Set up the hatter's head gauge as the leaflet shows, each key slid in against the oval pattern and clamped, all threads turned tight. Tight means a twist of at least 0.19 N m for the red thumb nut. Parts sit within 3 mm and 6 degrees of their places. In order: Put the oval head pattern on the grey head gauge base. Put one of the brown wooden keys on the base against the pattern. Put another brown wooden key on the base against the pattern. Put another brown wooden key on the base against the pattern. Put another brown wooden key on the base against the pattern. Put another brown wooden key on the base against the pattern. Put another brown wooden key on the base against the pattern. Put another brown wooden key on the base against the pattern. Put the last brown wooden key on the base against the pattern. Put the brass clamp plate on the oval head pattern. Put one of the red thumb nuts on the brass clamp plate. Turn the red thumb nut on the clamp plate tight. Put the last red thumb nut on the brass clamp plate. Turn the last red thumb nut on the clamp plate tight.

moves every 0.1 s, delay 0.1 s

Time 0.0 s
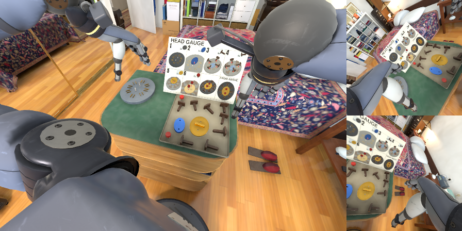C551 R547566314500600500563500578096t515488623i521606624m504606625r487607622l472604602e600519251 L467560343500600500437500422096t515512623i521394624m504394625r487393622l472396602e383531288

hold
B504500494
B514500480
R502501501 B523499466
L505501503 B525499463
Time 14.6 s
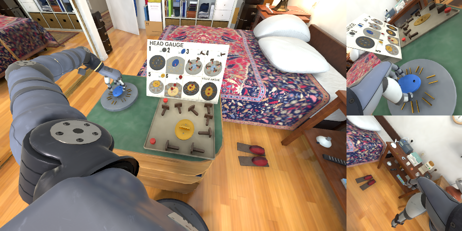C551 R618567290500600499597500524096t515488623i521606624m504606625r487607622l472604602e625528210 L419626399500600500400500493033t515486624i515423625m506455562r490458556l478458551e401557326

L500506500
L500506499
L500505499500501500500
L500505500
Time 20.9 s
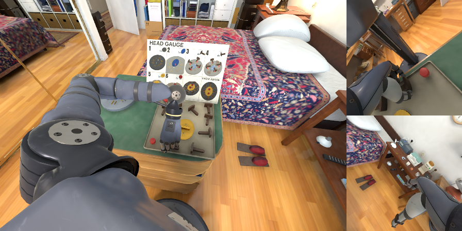C551 R618566290500600499597500524096t515488623i521606624m504606625r487607622l472604602e625528210 L493633316500600500519500598025t515481624i515425625m506457574r490460566l479461560e424576339

Lt500499500i500501500
Lt500495499i500504499m500500499r500500499l500499499
Lt501491498i501509498m500500497r500500497l501500497
Lt500489498i501511498l501500497
Lm500500497r500500497l501499497
L500499500t500489498i501511498m500500497r500500497l501500497
L500497500t501489498m500500497r500500497l500500498
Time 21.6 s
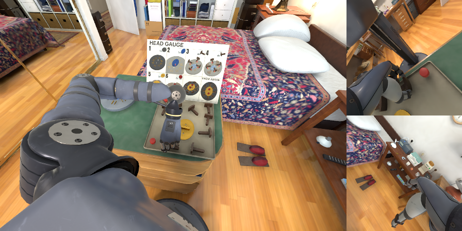C551 R618566290500600499597500524096t515488623i521606624m504606625r487607622l472604602e625528210 L493633316500600500519500598023t515479624i515427625m506457571r490460563l479461557e424576339

L500491500m500500497r500500497l500500498
L500484500500501500500
L499472501500500500500m500500497r500499497l500499498
L494462504500497500500
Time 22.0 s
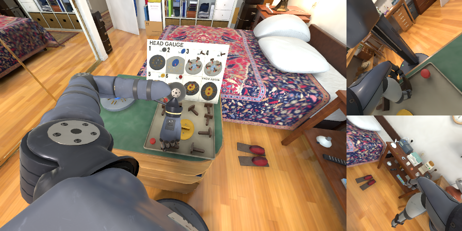C551 R618566290500600499597500524096t515488623i521606624m504606625r487607622l472604602e625528210 L493629316500600500520500598023t515479624i515427625m506457568r490460560l479460554e424574340

L480464515500489500500m500500497l500499498
L465473525500480501500m500499497r499499498
L456485531500474500500
L453495534500472500500
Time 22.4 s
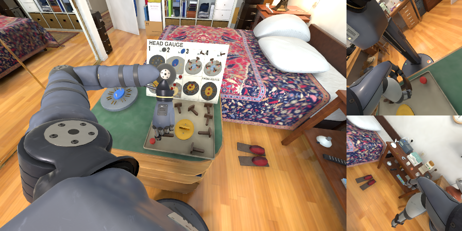C551 R618566290500600499597501524096t515488623i521606624m504606625r487607622l472604602e624528210 L484614322500600500504500600023t515479624i515427625m506456564r490459557l478459552e412564335

L452499535500471500500m500499499r500498499l500499499
L453500535500471501500
L453500535500472501500
L452501535500472500500e482479472
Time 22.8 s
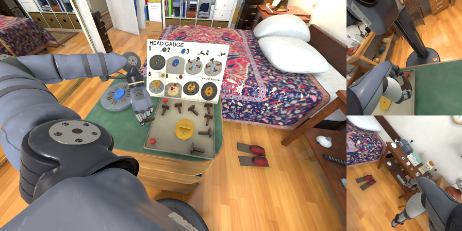C551 R618566290500600499597500524096t515488623i521606624m504606625r487607622l472604602e625528210 L463613337500600500461500592023t515479624i515427625m506455562r490457556l478458551e394549319

L452500535501472500500e486485476
L452500535501472500500
L452500535500472500500
L453501534500471501500
